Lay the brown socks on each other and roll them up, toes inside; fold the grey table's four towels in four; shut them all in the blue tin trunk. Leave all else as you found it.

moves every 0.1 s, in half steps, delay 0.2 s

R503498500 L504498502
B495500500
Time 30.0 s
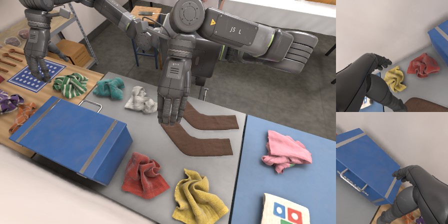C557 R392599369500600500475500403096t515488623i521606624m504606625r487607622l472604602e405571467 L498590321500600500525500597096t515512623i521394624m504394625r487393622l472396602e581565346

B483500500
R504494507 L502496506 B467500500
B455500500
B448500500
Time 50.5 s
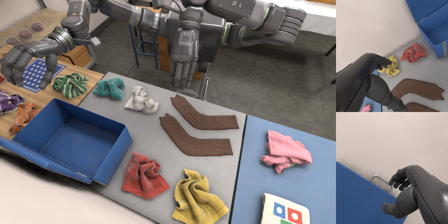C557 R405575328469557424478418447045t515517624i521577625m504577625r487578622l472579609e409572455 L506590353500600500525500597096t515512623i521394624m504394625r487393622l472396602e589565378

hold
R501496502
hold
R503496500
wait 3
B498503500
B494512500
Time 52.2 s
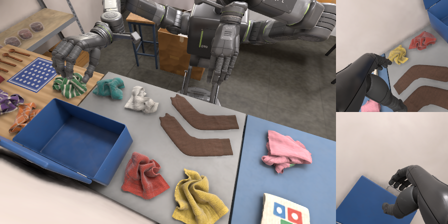C557 R438574334469557424478418447045t515517624i521577625m504577625r487578622l472579609e439572460 L539590359500600500525500597096t515512623i521394624m504394625r487393622l472396602e618564383

B490522500
B496509500
hold
hold
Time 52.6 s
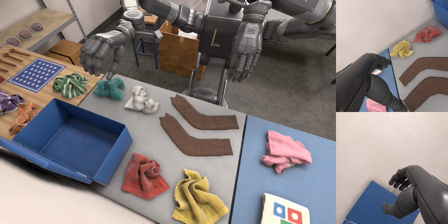C557 R453574336469557424479418447045t515517624i521577625m504577625r487578622l472579609e456572463 L554590361500600500525500597096t515512623i521394624m504394625r487393622l472396602e634565386

hold
hold
hold
hold
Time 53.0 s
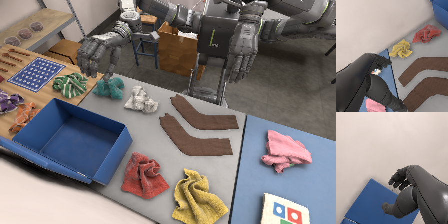C557 R450575336469557424478418447045t515517624i521577625m504577625r487578622l472579609e456572463 L552590361501600500525500597096t515512623i521394624m504394625r487393622l472396602e635564386

hold
hold
hold
hold
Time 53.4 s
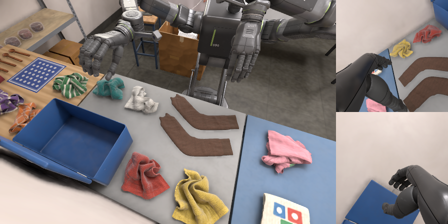C557 R451575336469557424478418447045t515517624i521577625m504577625r487578622l472579609e456572463 L552590361500600500525500597096t515512623i521394624m504394625r487393622l472396602e635564386

R508500503501498502500t500502500i500498500m500498500r500497500l500498500 L506502500500502500500t500498501i500502501m500503500r500503500l500502501
R510506505504496502500t500505500m500499500 L505506496500506500500t500492501i500508501m500508500r500508500l500506503
R514516507507494499500t500502500m500498500l500498500 L505512490500510500500t500489501i500511501m500512500r500512500l500508504
R517522507510492499500t500505500i500498500 L507518486500514500500t500488500i500512500m500512500r500512500
